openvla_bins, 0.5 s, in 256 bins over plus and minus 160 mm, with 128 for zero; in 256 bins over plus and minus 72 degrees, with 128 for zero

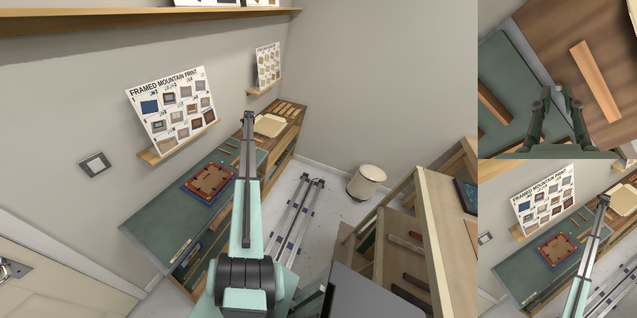R 51 -169 1387, -8 63 77, 89 -30 34, 23. Base. Head -56 42. Camera 841, 0 -74 -67

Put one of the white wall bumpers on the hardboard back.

128 132 133 128 128 128 62 128 128 128 128 128
